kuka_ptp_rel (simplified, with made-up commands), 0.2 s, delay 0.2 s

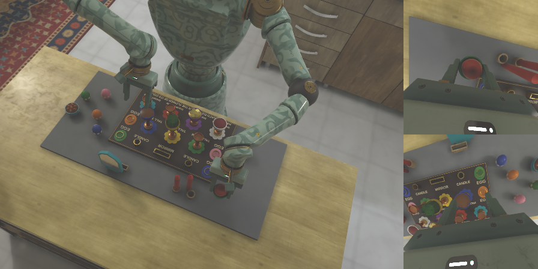R joints 123 18 -111 110 -117 83 68, 498 -41 178, 27 0 -96, -1 -100 0, 65. L joints 81 47 -74 80 92 -87 -122, 638 328 73, 28 0 -96, 0 -100 0, 50. Torso joints 225. Base. Camera 1069 330 1096, -50 -12 -86, -37 92 9

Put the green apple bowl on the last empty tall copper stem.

R: PTP_REL {A1 -0.22, A2 7.06, A3 -3.04, A4 1.70, A5 -1.40, A6 -2.67, A7 -3.79}
L: PTP_REL {A1 1.46, A2 1.20, A3 -1.10, A4 8.67, A5 1.39, A6 -3.97, A7 8.91}
L: GRIP(47.7)
